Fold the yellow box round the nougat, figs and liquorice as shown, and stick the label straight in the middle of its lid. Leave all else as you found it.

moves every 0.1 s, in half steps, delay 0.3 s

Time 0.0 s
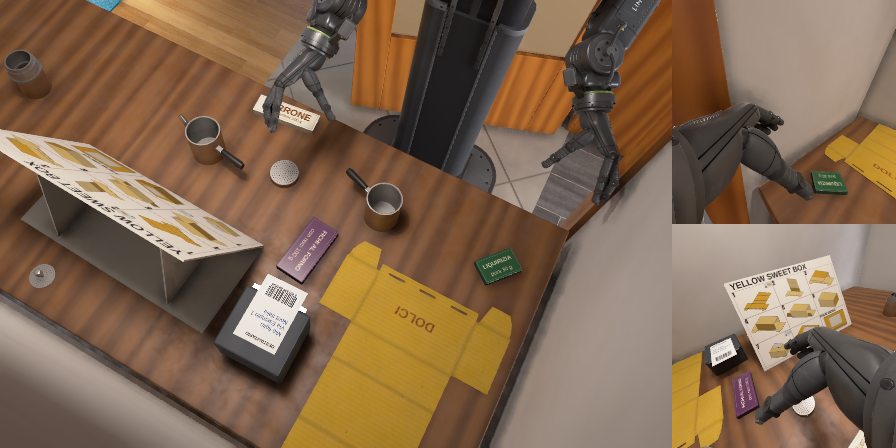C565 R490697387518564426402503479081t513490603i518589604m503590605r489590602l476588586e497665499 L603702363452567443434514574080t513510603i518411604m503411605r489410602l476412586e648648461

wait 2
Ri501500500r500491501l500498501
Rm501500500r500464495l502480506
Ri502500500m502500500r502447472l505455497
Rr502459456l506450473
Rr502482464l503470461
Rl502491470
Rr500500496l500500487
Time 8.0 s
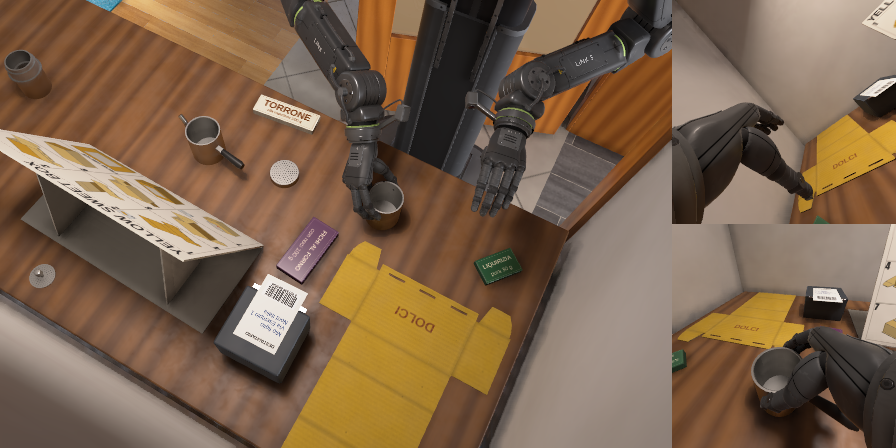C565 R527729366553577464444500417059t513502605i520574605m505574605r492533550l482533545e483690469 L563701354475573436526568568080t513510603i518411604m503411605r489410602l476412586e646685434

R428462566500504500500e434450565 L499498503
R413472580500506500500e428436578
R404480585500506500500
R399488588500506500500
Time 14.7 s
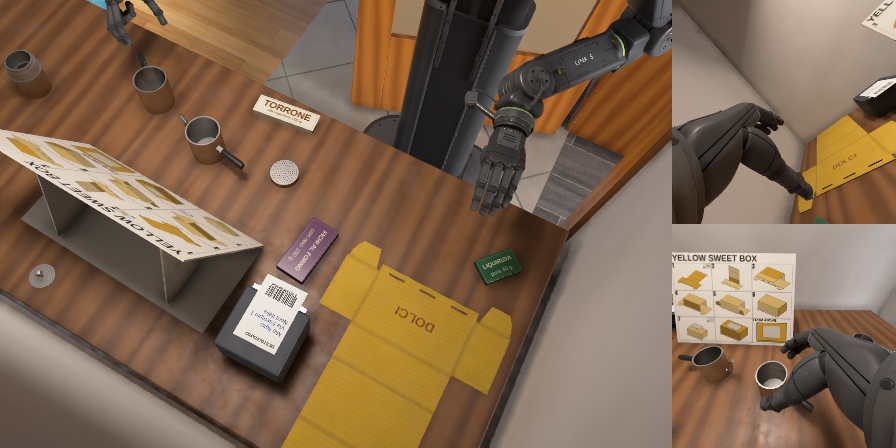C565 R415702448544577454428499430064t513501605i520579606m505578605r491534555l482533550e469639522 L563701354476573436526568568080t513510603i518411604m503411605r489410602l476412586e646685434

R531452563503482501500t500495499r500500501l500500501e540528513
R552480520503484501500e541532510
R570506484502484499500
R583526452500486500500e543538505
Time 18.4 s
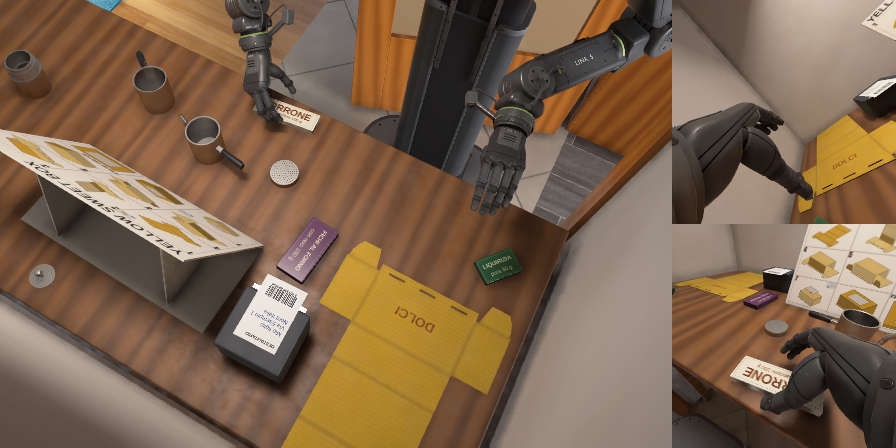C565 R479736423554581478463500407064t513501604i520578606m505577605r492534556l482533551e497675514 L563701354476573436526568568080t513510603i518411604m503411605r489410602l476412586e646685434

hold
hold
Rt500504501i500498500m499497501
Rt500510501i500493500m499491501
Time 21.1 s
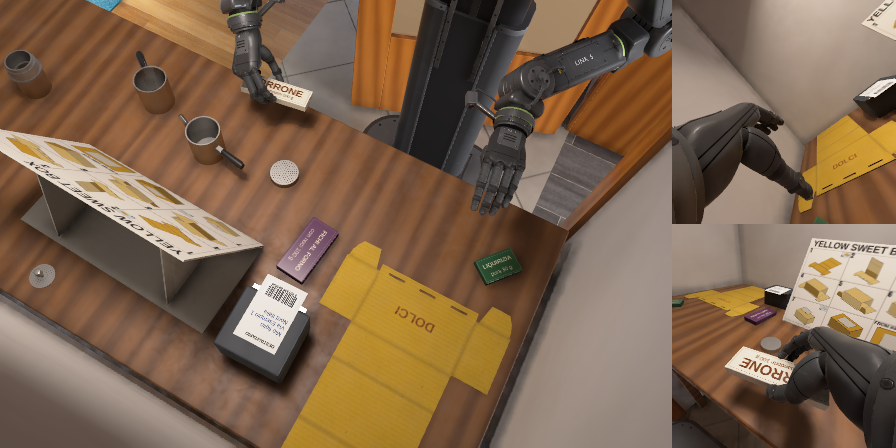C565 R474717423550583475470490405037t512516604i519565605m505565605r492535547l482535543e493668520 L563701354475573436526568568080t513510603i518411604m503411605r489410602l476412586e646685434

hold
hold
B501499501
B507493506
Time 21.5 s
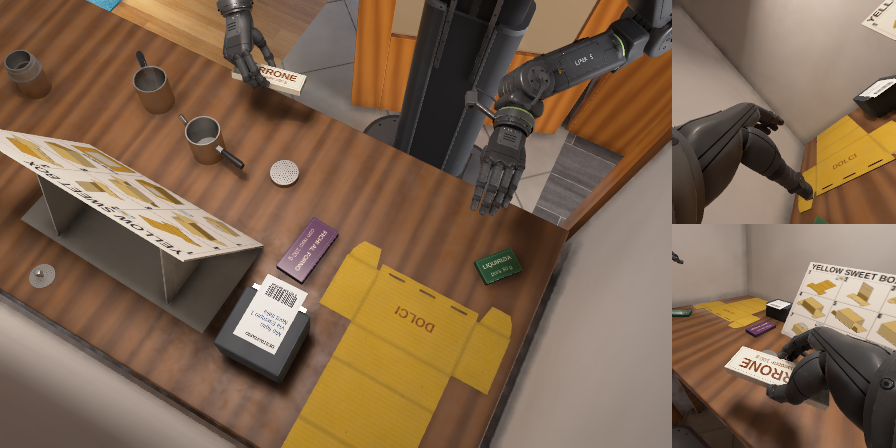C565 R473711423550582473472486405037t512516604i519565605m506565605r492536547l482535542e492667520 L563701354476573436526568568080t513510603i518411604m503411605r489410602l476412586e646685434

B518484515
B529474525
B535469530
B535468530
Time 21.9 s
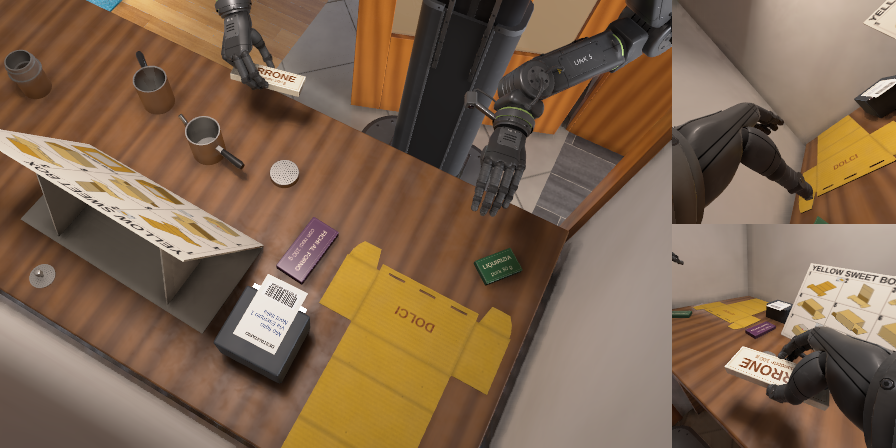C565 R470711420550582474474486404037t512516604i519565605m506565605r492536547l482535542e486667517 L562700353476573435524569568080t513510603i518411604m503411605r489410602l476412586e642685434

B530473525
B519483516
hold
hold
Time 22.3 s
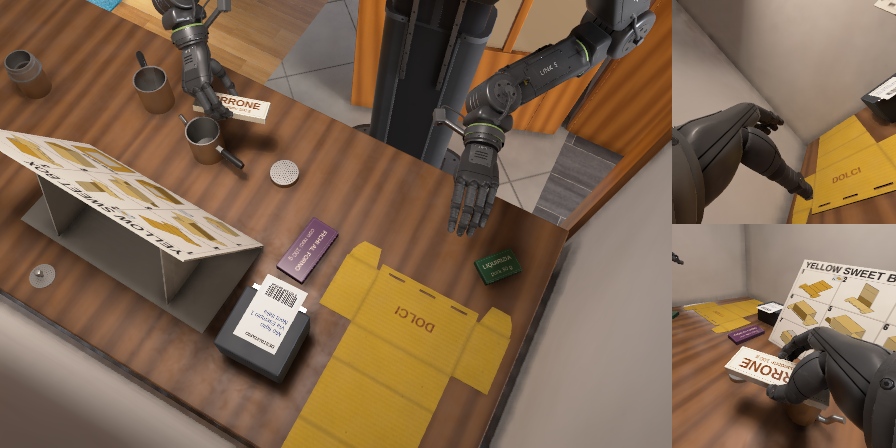C565 R453712403553582479483487402037t512516604i519565605m506565605r492536547l482535542e463667502 L550701343483573434519568571080t513510603i518411604m503411605r489410602l476412586e625685433

hold
hold
hold
hold
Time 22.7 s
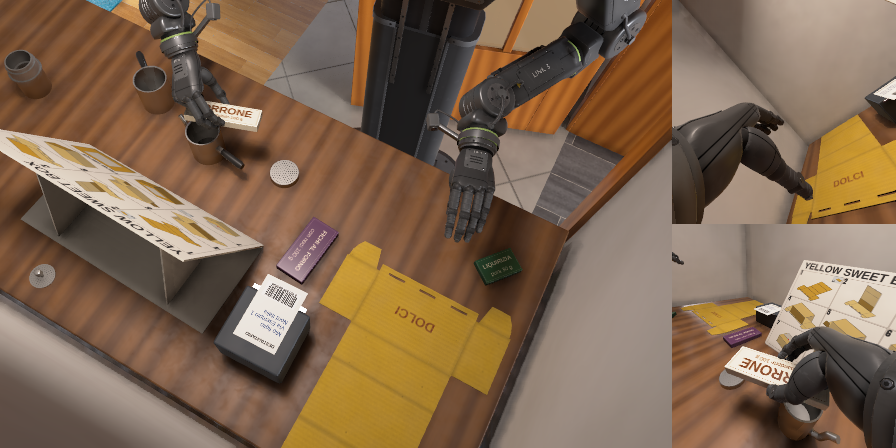C565 R454711402553582479484486402037t512516604i519565605m506565605r492536547l482535542e461667500 L552700343483573434518568571080t513510603i518411604m503411605r489410602l476412586e624685432

hold
hold
hold
hold
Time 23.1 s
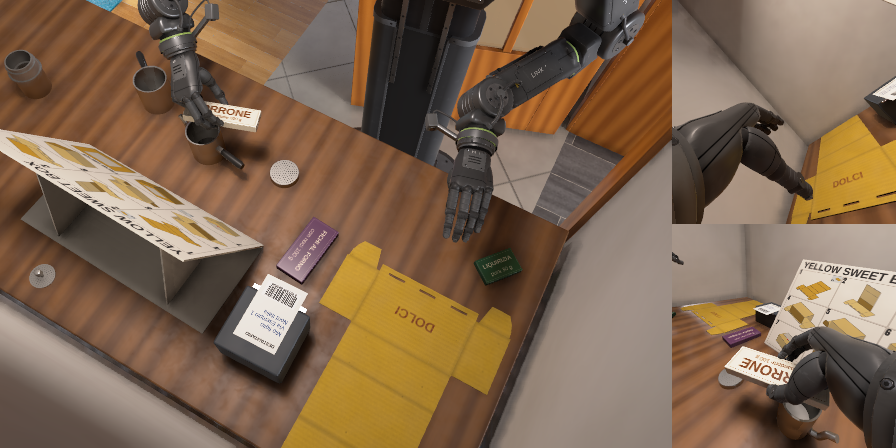C565 R452712401553582480484486402037t512516604i519565605m506565605r492536547l482535542e461667500 L550701343483573434518568571080t513510603i518411604m503411605r489410602l476412586e624685432

Li501500500r500511501l500503502
Lm501500500r500539494l501520506
Li502500500m502500500r501551474l505547495
Lr502539459l506550470
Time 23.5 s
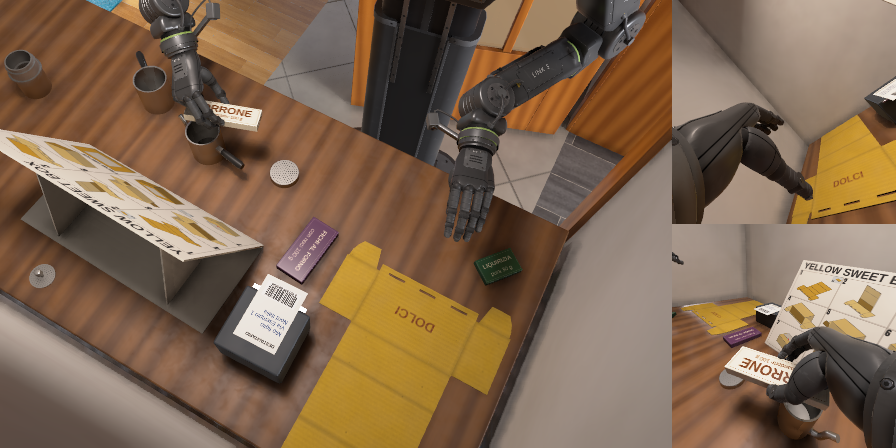C565 R453711401553582479484486402037t512516604i519565605m506565605r492536547l482535542e461667500 L550701343483573434518568571080t513510603i518411604m503411605r489413603l476413586e624685432

Lr502517463l504530461
Lr500503480l500506473
Lr500500493l500499489
Lr500500497
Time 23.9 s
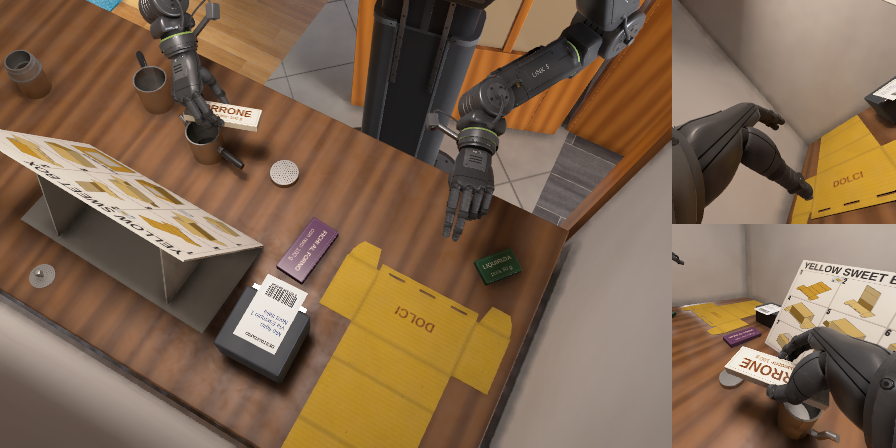C565 R453711401553582479484486402037t512516604i519565605m506565605r492536547l482535542e461667500 L550701343483573434518568571080t513510603i520411604m505411605r491466564l482468562e624685432

L500502500
L498508497501502495500l501500499
L492522495506504487500e491508489
L486536492510508478500l500500499e484514484
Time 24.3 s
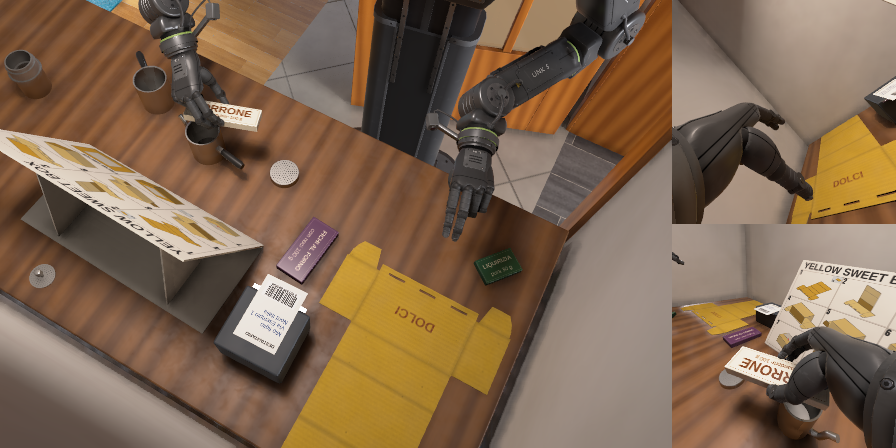C565 R453711401553582479484486402037t512516604i519565605m506565605r492536547l482535542e461667500 L550701343483573434518568571080t513511603i520411604m505411605r491466556l482467551e624685432

L476550491515512470500e475518478
L466560490520518463500e469522467
L457570491522526454500e465524461
L447576492523538449500e458526453
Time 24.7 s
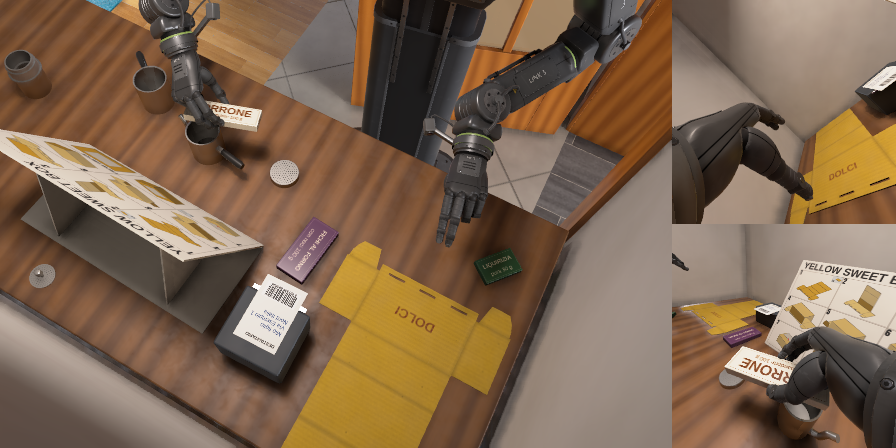C565 R453711401553582479484486402037t512516604i519565605m506565605r492536547l482535542e461667500 L548706342489578438528562573080t513511603i520411604m505411605r491466555l482467550e621688430

L435576497522548447500e454526446
L424570501522560447500e451526441
L417562505519570449500e448522436
L407552509513582452500e445518431
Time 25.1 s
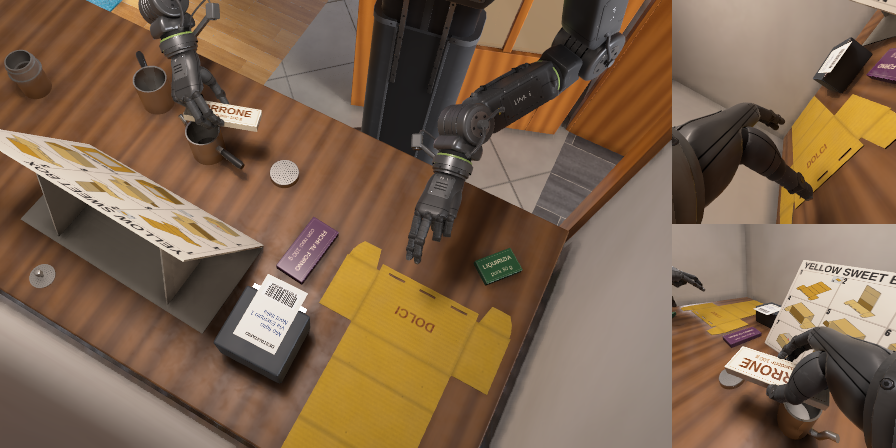C565 R453711401553582479484486402037t512516604i519565605m506565605r492536547l482535542e461667500 L540720341503586449557540571080t513511603i520411604m505411605r491466555l482467550e614692422

L402540512509588460500e443514429
L400526516504594467500e443510429
L403512516499596475500e446504430
L405500517493594485500e448500433
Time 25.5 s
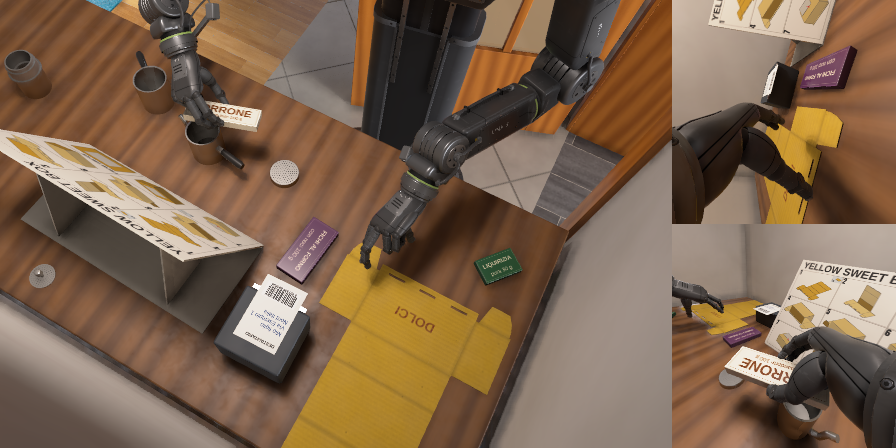C565 R453712401553582479484486402037t512516604i519565605m506565605r492536547l482535542e461667500 L524730342508589455591512540080t513511603i520411604m505411605r491466555l482467550e604696411

L411490516489588493500e451496438
L419484516488580500500e455494445
L430480516488570503500e462492453
L444478512490558506500e470492462
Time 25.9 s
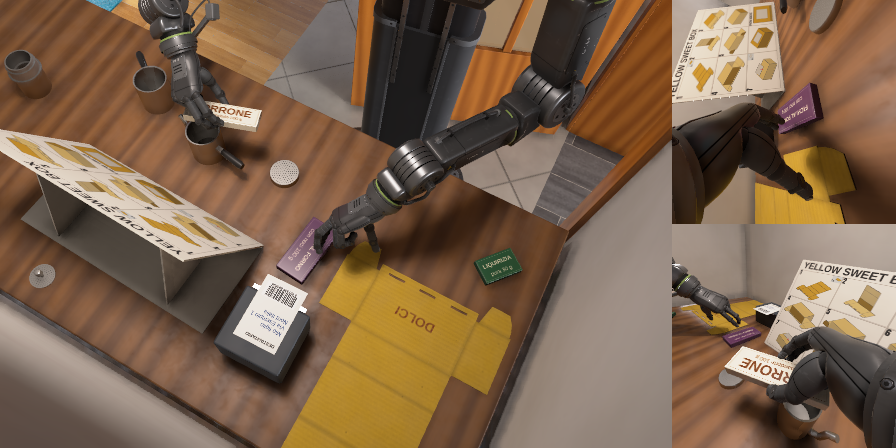C565 R453712401553582480484486402037t512516604i519565605m506565605r492536547l482535542e461667500 L507731345493587451599500485080t513511603i520411604m505411605r491466555l482467550e595696400

L460482510491544508500e478494471
L474486506492528507500e486496480
L487490505e492498491
L495494503498506501500e495500496
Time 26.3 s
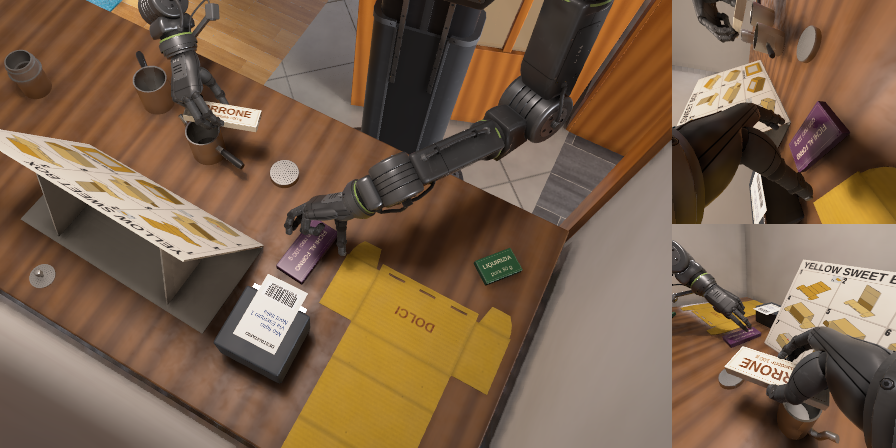C565 R453712401553582480484486402037t512516604i519565605m506565605r492536547l482535542e461667500 L495728347473583452587499451080t513511603i520411604m505411605r491466555l482467550e589695393

L501498502
hold
hold
hold
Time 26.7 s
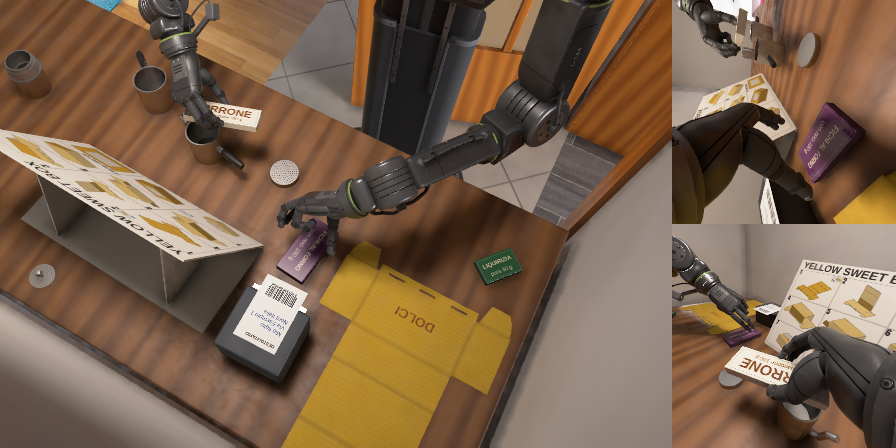C565 R453712401553582479484486402037t512516604i519565605m506565605r492536547l482535542e461667500 L493727347469582452584499445080t513511603i520411604m505411605r491466555l482467550e588695392

hold
L504498502
hold
L505498501
Rt501521495i500488498
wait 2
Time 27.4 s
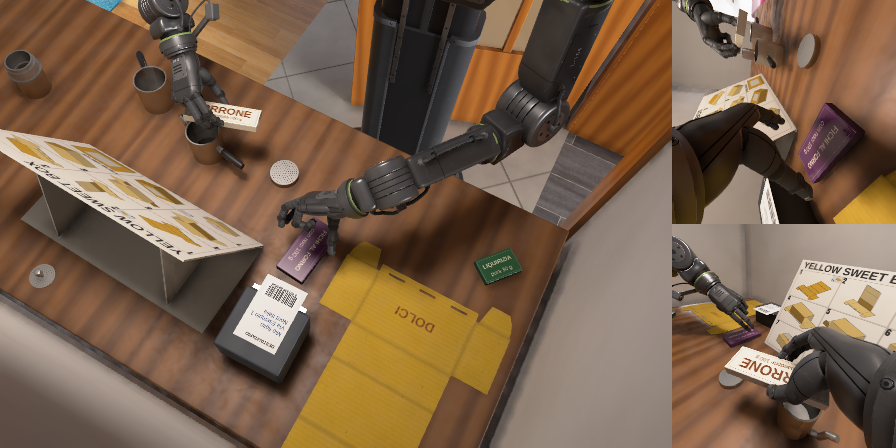C565 R453712401553582480484486402037t512516604i519565605m506565605r492536547l482535542e461667500 L493727347469582452584499445080t513511603i520411604m505411605r491466555l482467550e588695392

L502520499501502502500t500496501i500503501m500504500e506496487
L500540496t500491502i500507502m500505500r500500499e512492474
L501552495501502502500t500499500i500503501m500502500r500499500e514490466
L503552493t500501500m500501500e513488467
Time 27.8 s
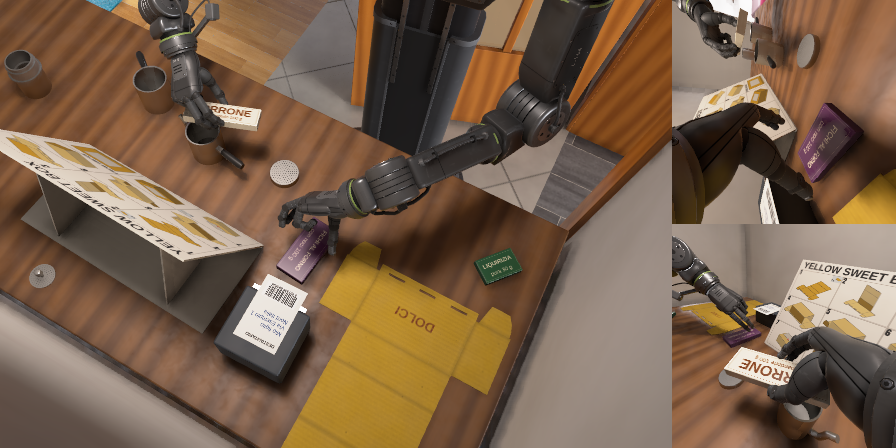C565 R453712401553582479484486402037t511516604i520565605m506566605r492536547l482535542e461667500 L493727347469582452583500445080t513510604i520412605m505412605r491466555l482467550e588695391

L502550496r500500501e507492477
Rt504520495 L503544498e500496488
L503528501
hold
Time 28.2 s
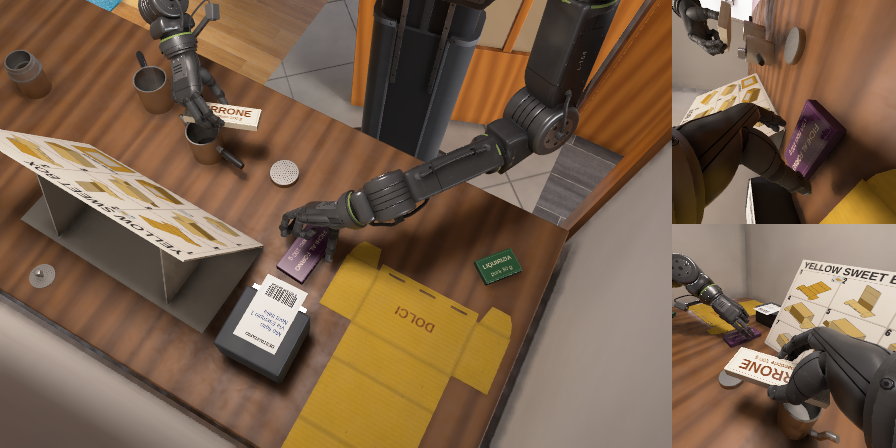C565 R453712401553582480484486402037t511516604i520565605m506566605r492536547l482535542e461667500 L493737346468582453583500444080t513508604i520415606m505415605r492466555l482467550e591693386

hold
hold
Lt500497500i500502500m500503500
Lt500491500i500507500m500508500
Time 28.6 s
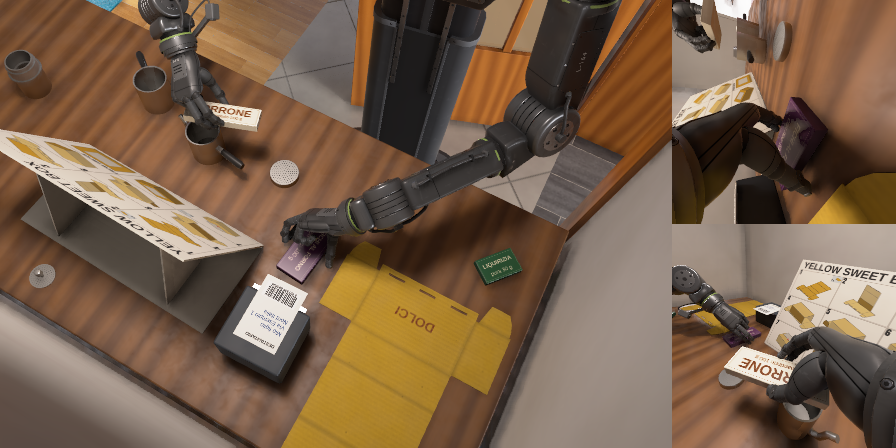C565 R453712401553582480484486402037t512516604i520565605m506566605r492536547l482535542e461667500 L493740346468582453583501444080t513507604i520415606m505415605r492466556l482467550e590693386

Lt500488500i500511500m500512500
Lt500489500i500511500m500512500
Lt500496500i501511500m500505500
Lt500499500i501505500m500499500
Li501505500m500499500
Lt500496500i501501500m500502500
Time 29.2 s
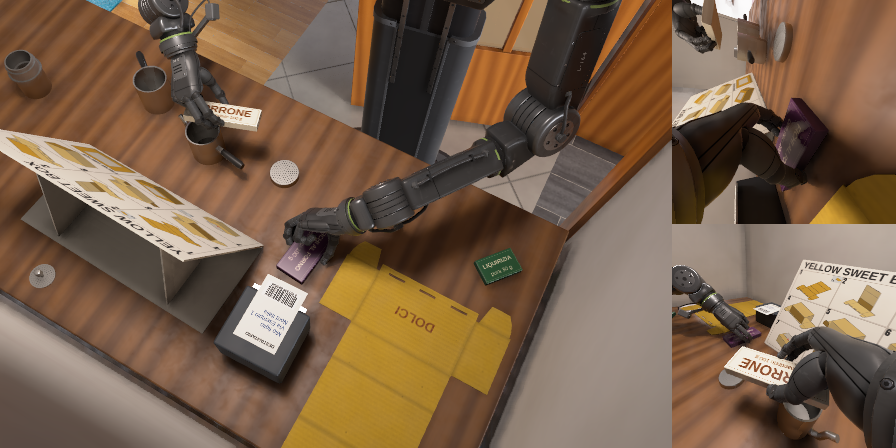C565 R453712401553582479484486402037t512516604i520565605m506566605r492536547l482535542e461667500 L493740346467582453583501444057t513495605i519425605m505427605r492466556l482467550e590693386

Lt500488500i500506500m500507499r500500498l500500499
Lt501480499i500510500m500510499l501500498
Lt501478497i500512499m500511498r500500497
Li500513499m500512498l501499498
Lr500500498l501500498
Lr500500498l500500498
Lr500500498l500500498
hold
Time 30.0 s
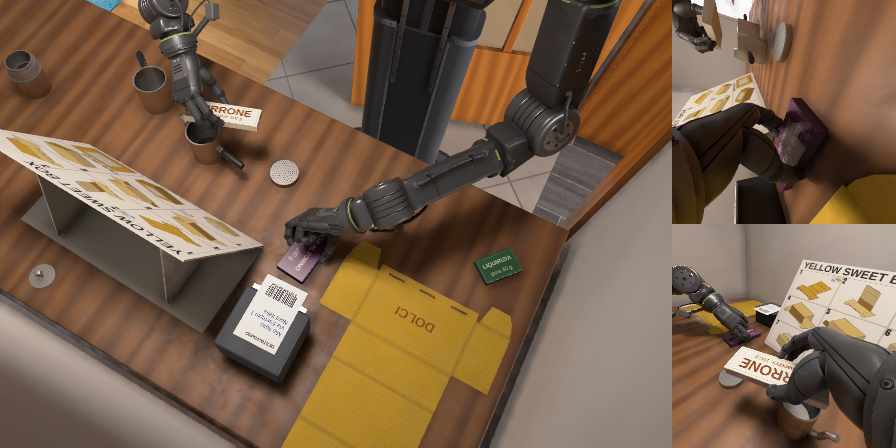C565 R453712401553582479484486402037t512516604i520565605m506566605r492536547l482535542e461667500 L493740346467582453583501444053t513493604i519427605m506427605r492466552l483467547e590693386

Lr500500498l500500498
L503484501
L503454501
L505428497500496500500r500499498l500499499
L512422493500488500500
L522436487500478500500
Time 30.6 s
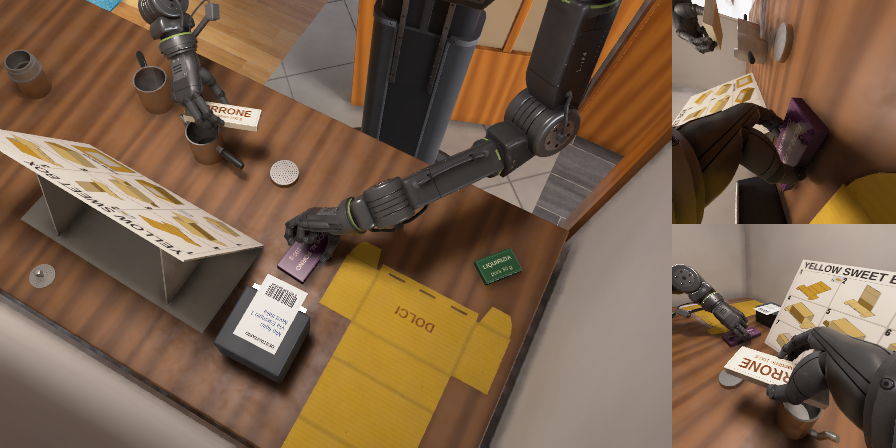C565 R453712401553582480484486402037t512516604i520565605m506566605r492536547l482535542e461667500 L493738346468582453583501444053t513493604i520428605m506428605r492466549l482467544e591693385

L532458483500468500500
L539476476498462501500
L543488474498456501500e518508534
L545496473498454501500e514508536
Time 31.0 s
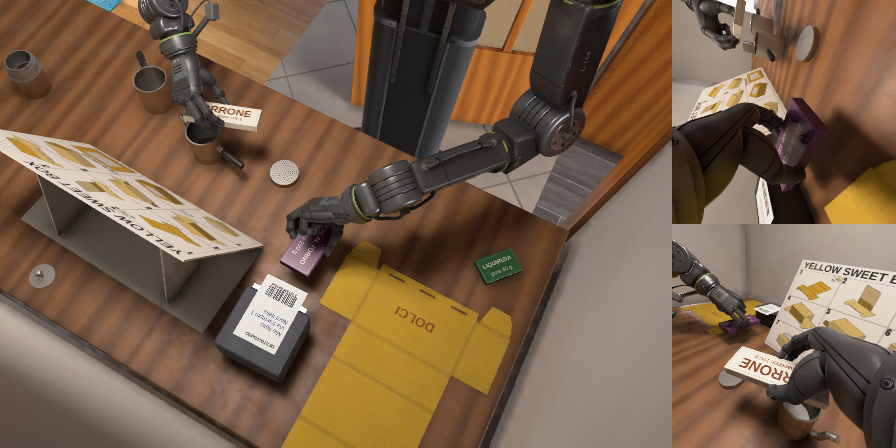C565 R453712401553582480484486402037t512516604i520565605m506566605r492536547l482535542e461667500 L496726344473582450589501453053t513493604i520428605m506428605r492466548l482466543e593693387

L546498472500452500500e515506528
L546498472500452500500e509506530
L546498472500452500500e502506531
L545498471498452501500e503504524
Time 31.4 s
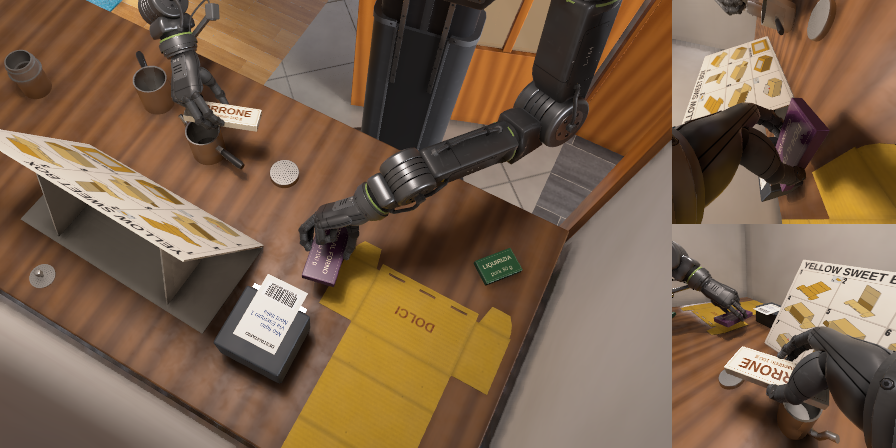C565 R453712401553582480484486402037t512516604i520565605m506566605r492536547l482535542e461667500 L504725339487582444598501478053t513493604i520428605m506428605r492466548l482466543e596694393

L544498472497452499500e505502513
L545498471499452498500e502502508
L545498471500452500500e502502503
L545498471500452500500e498502504
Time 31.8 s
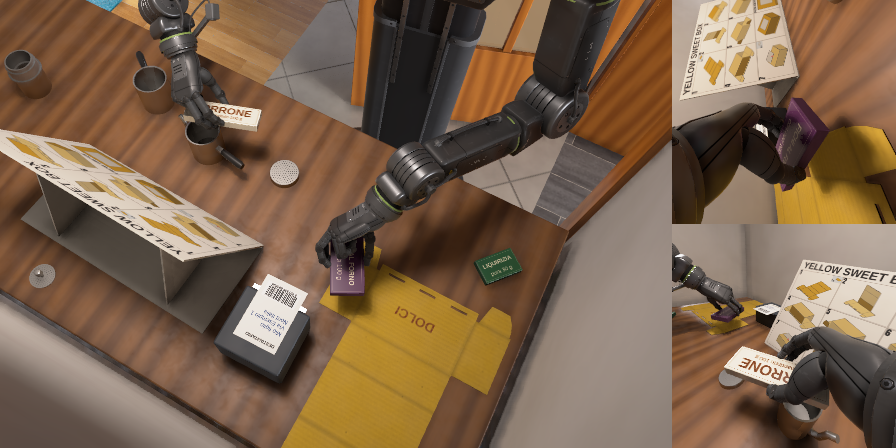C565 R453712401553582480484486402037t512516604i520565605m506565605r492536547l482535542e461667500 L512725334503582443600501507053t513493604i520428605m506428605r492466548l482466543e597695397

Rt504521495i498488498m499491497 L545498471500452500500e497500499
L545498471499452498500e493500497
L544498469499452498500e496498489
L544498469497452499500e492498486
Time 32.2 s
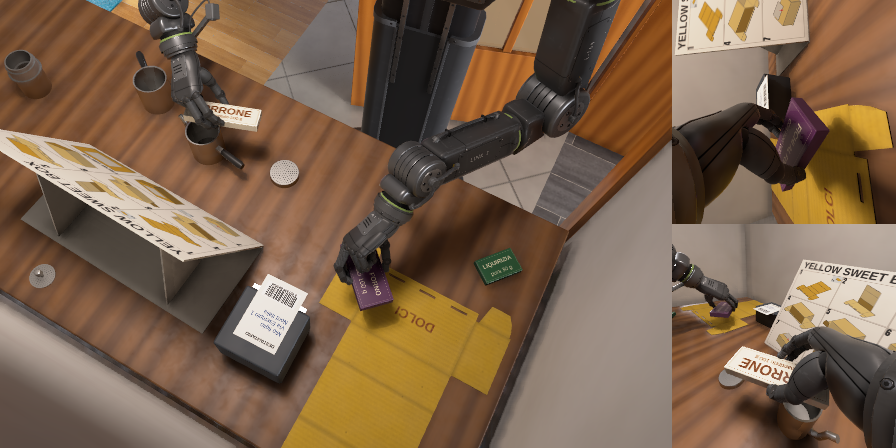C565 R453712401553582480484486402037t513516604i520565605m506565605r492536547l482535542e461667500 L521725329519582447594501535053t513493604i520428605m506428605r492466548l482466543e597695397

L546498468498452501500
Rt501521495m500492498 L546498468500452500500
L546500468500452500500
L543502470499454498500
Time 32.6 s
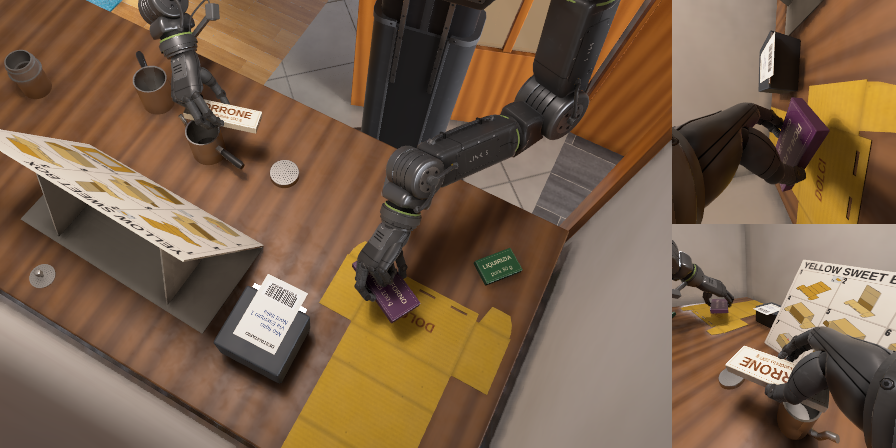C565 R453712401553582480484486402037t514516605i519565605m505565605r492536547l482535542e461667500 L529725323534582454580501560053t513493604i520428605m506428605r492466548l482466543e596695396

L541506471499456498500
L537518476499464498500
Rt500521495 L528534481500472500500
L519536489500482500500t502478497r500499499l500499499
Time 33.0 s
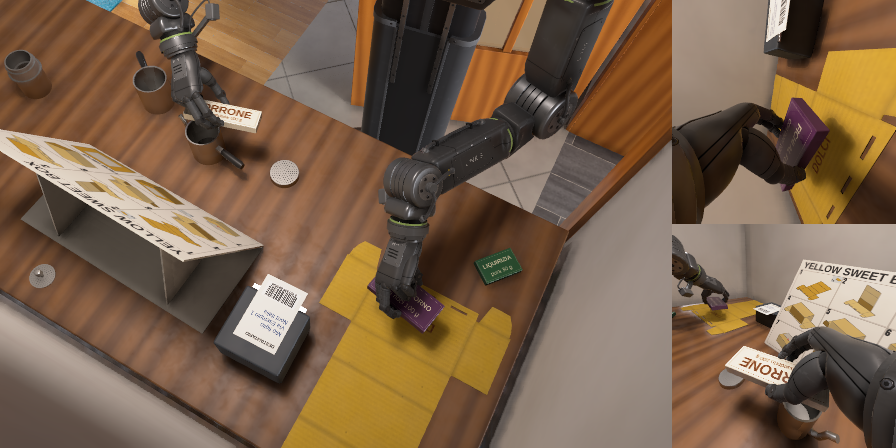C565 R453712401553582479484486402037t514516605i519565605m506565605r492536547l482535542e461667500 L536725318545582465560501580053t513493604i520428605m506428605r492466548l482466543e591696396

L511524496500490500500
hold
L503502501
hold
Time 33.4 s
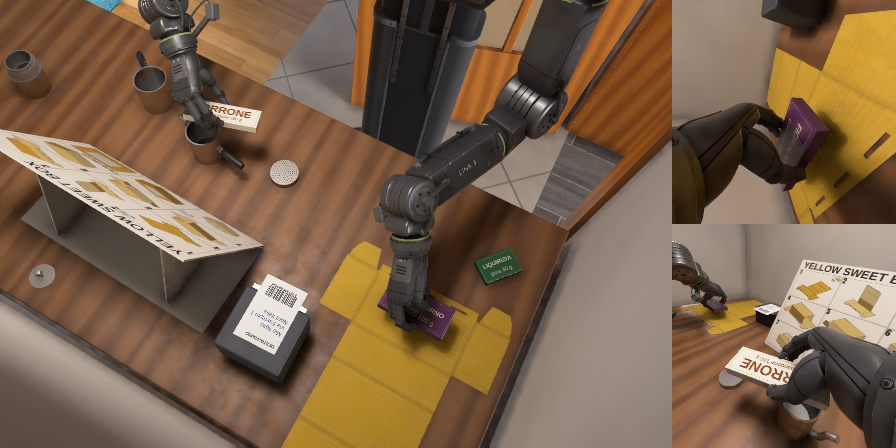C565 R453712401553582480484486402037t512516604i519565605m506565605r492536547l482535542e461667500 L540731316550582471549501587053t514493604i520428605m506428605r492465547l482465543e588696396

hold
L502518499
L501536497
L501544497
L502542499
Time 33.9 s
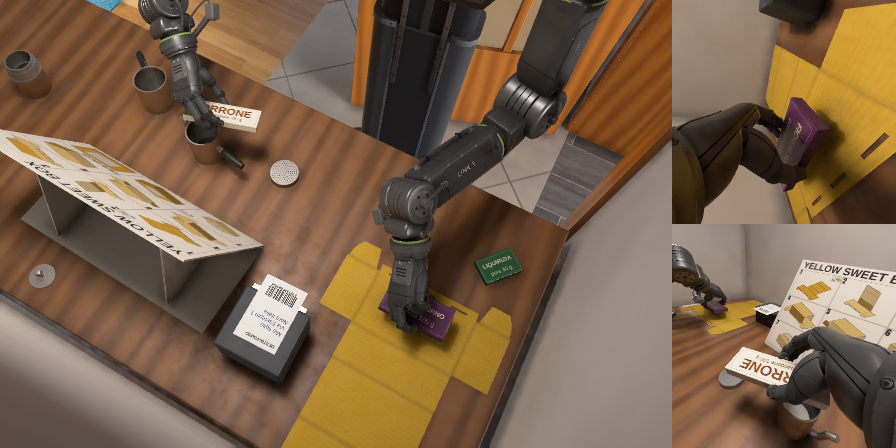C565 R453712401553582480484486402037t512516604i519565605m506565605r492536547l482535542e461667500 L540731316550582472549501587053t514493604i520428605m506428605r492465547l482465542e588696396

L502528499
hold
hold
hold
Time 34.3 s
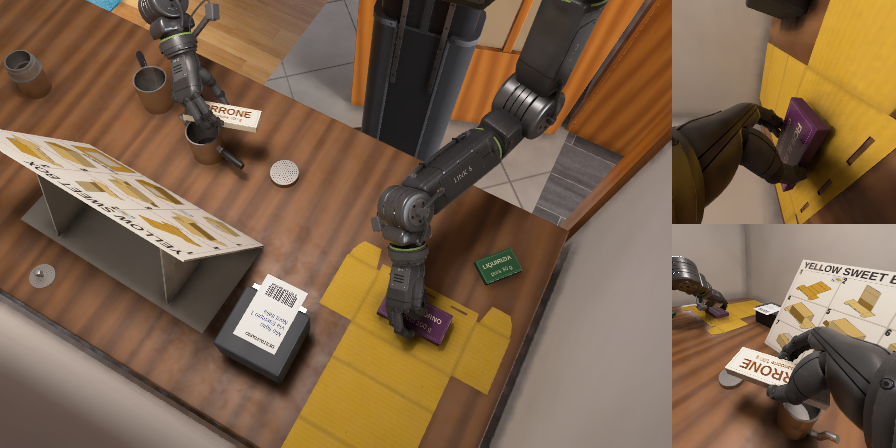C565 R453712401553582480484486402037t512516604i519565605m506565605r492536547l482535542e461667500 L540738315550582472549501587053t514493604i520428605m506428605r492465547l482465542e587696396

Lt500484499i499508500m499508499r500499500
Lt500494500i500503500m500503500
Lt500501500i500499500m500499500r500501500
Lt500501500i500499500r500501500
Lt500501500i500498500m500498500
Lt500502500i500498500m500498500
Lt500506500i500494500m500495500r500500501l500500501
Lt499508500i501490500m500493500r500501503l501502502
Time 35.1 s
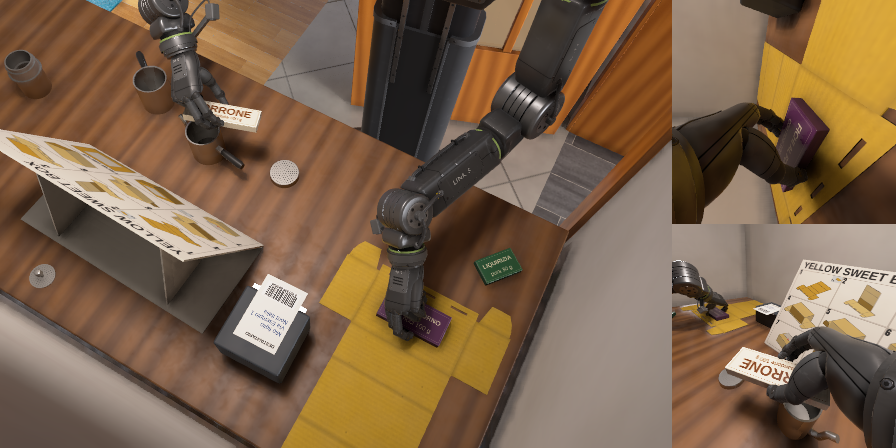C565 R453712401553582479484486402037t512516604i519565605m506565605r492536547l482535542e461667500 L540739315550582472549501587058t514496605i519426605m506425605r492465547l482465542e587696396

Lt499506500i501493500l500501503
Lt499502500i500498500r500501505l501502503
Li500501500r500500504l500501504
Lr500500503
Li500501500r499500503l500500502
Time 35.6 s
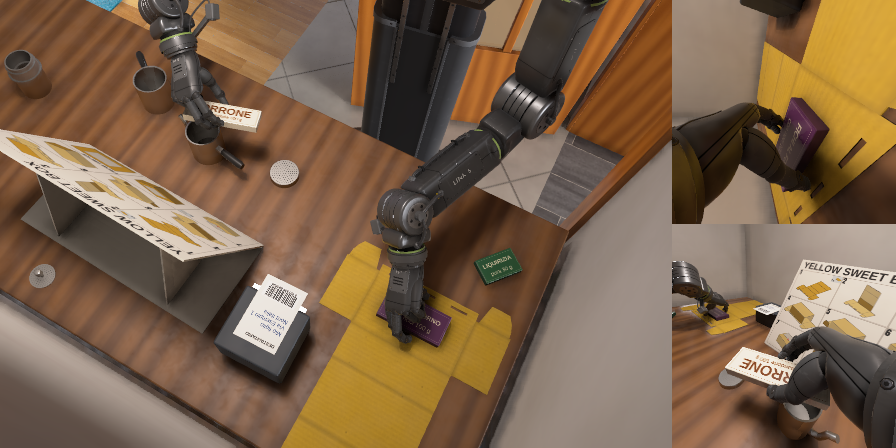C565 R453712401553582480484486402037t512516604i519565605m506565605r492536547l482535542e461667500 L540739315550582472549501587073t513504605i520417605m506419605r492466551l482467545e587696396

Ll500500501
Ll500500501
Ll500500501
hold
L504482502t500497500i500502500m500501500
L504452502501498502500t500492501i500505501m500504500r500500499l501500499
L510432505500496504500t500499500i500501500m500501500r501500500l501500501
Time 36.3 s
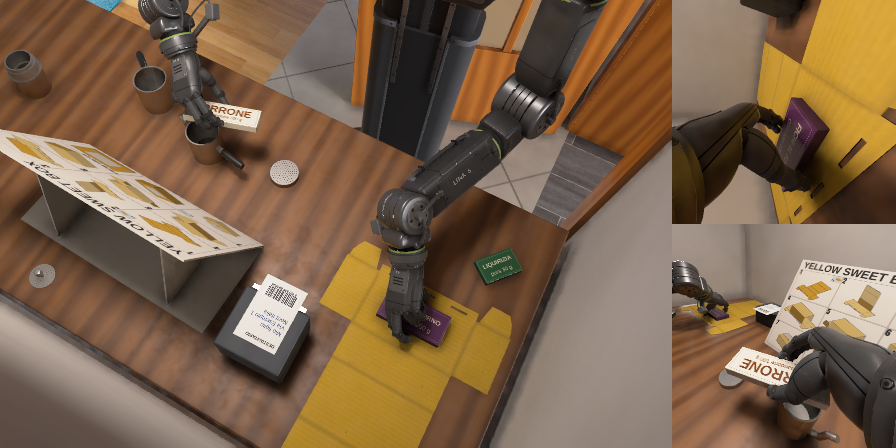C565 R453712401553582480484486402037t512516604i519565605m506565605r492536547l482535542e461667500 L540739315550582472549501587072t513503605i520419605m506419605r491466555l482467549e587696396

L517428509500492512500i500499500
L527440514501488518500l500500501
L537456520502484527500
L547472523503480533500t500501500i500499500e538504536
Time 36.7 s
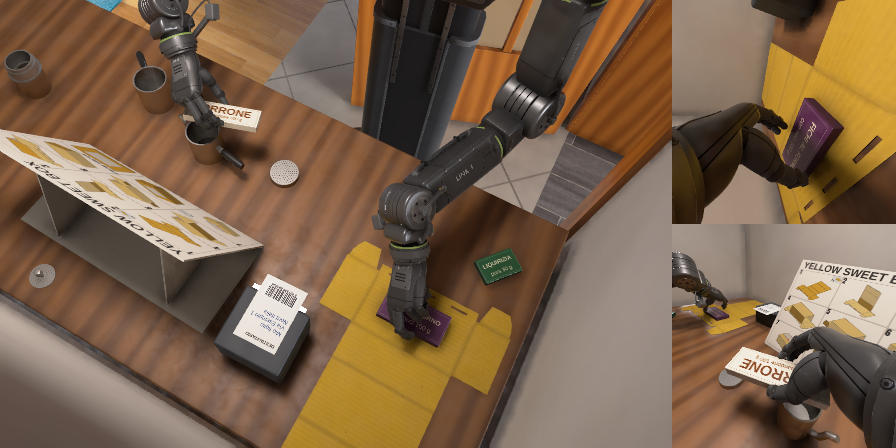C565 R453712401553582480484486402037t512516604i519565605m506565605r492536547l482535542e461667500 L541732315549583472547501588066t513499605i520421606m506421605r492466555l482468550e588696397

L552482525503476536500
L553486526502476538500
L553488526502476538500
L553488526502476538500e543496549
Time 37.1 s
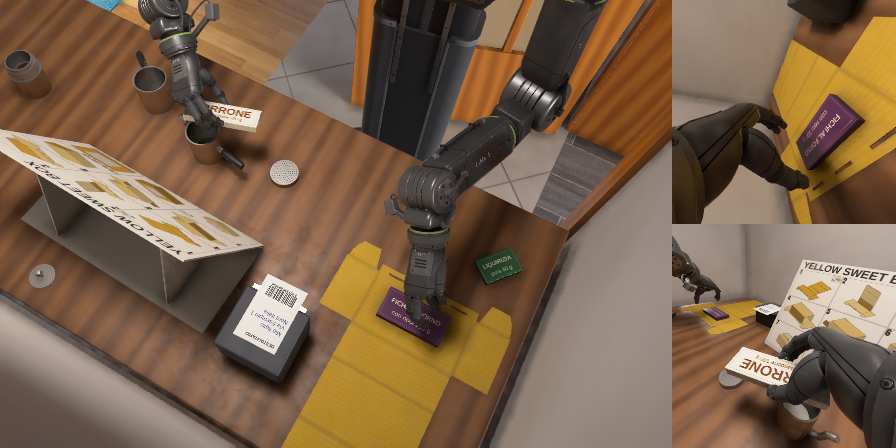C565 R453712401553582480484486402037t512516604i519565605m506565605r492536547l482535542e461667500 L547725319537590478538507592069t513502605i520419605m506420605r492466555l482468550e594696403

L554490528502474538500e554492540
L554492528503476540500e559488540
L554492528503476540500e551488546
L554490528505476539500e539486554
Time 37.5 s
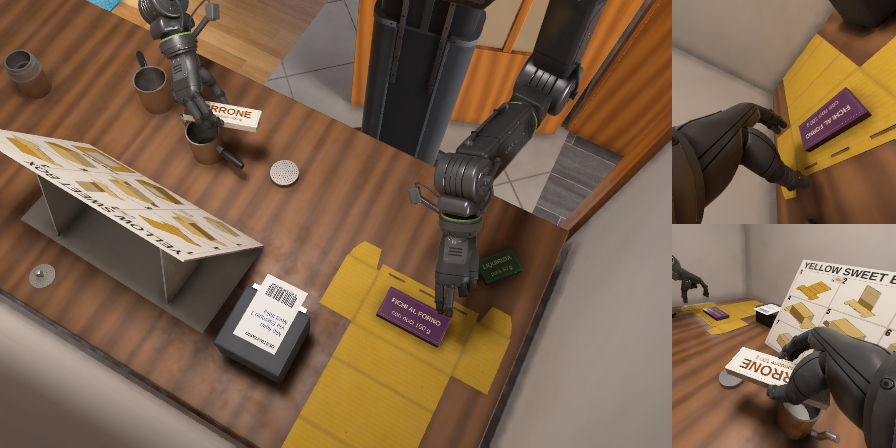C565 R453712401553582479484486402037t512516604i519565605m506565605r492536547l482535542e461667500 L555723324518597483522513597070t513502605i520419605m506420605r492466555l482468550e601696411

L552490529504476537500e532486558
L551490527502476538500e529482560
L551492527502476538500
L552492529502476538500
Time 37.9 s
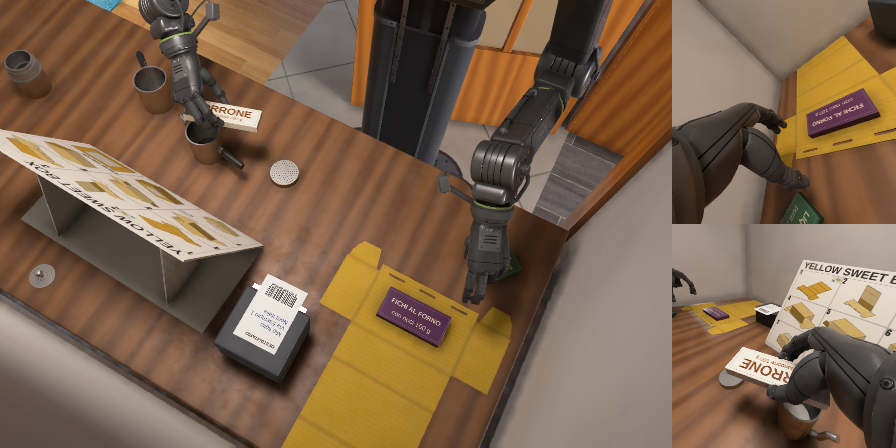C565 R453711401553582479484486402037t512516604i519565605m506565605r492536547l482535542e461667500 L563721329496599486504514599070t513502605i520419605m506420605r492466555l482468550e610694420

L554494528504476537500
L554492528502476538500
L552494529503476540500
L549498527504476537500
